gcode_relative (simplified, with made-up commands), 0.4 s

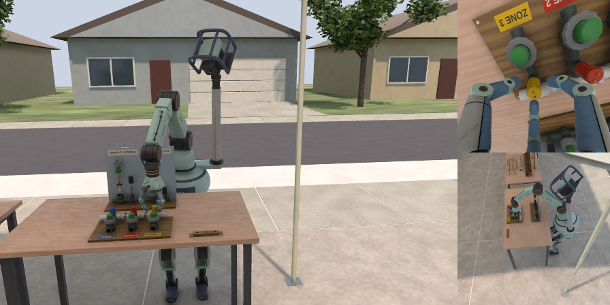R 511 -108 84, -1 0 -100, -75 -67 1, 49, tips 0 -33 147, 29 16 146, -27 17 146. Base. Camera 2027 84 685, -97 9 -23, 10 100 -1

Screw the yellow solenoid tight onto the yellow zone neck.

G91 G1 X0.9 Y-2.6 Z35.4 A0.0 B0.0 C9.8 S49.3
